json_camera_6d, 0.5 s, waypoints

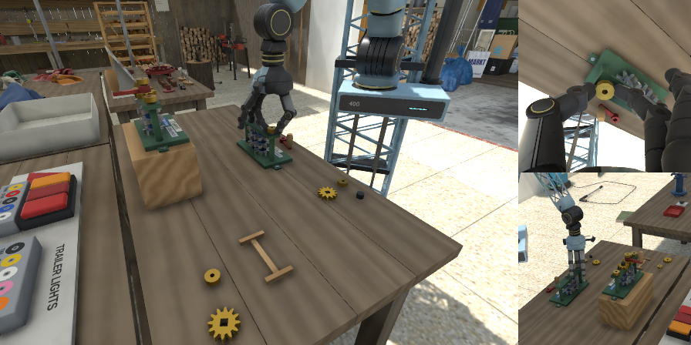R 40 -144 813, 1 85 52, -86 -25 44, 23, tips 0 -24 175, 30 94 176, 0 22 178, -30 95 176. Base. Camera 436, -2 -85 -52
{"arm": {"position": [0.040, -0.144, 0.813], "rotation": [-0.507, 0.457, -0.731, -0.862, -0.254, 0.439], "gripper": 0.023, "thumb": [0.000, -0.024, 0.175], "index": [0.030, 0.094, 0.176], "middle": [0.000, 0.022, 0.178], "ring": [-0.030, 0.095, 0.176]}, "base": [0.000, 0.000, 0.000]}

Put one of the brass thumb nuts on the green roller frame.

{"arm": {"position": [0.042, -0.144, 0.814], "rotation": [0.064, 0.516, -0.854, -0.998, 0.048, -0.045], "gripper": 0.029, "thumb": [0.000, -0.028, 0.175], "index": [0.030, 0.095, 0.176], "middle": [0.000, 0.026, 0.178], "ring": [-0.030, 0.096, 0.176]}, "base": [0.000, 0.000, 0.000]}
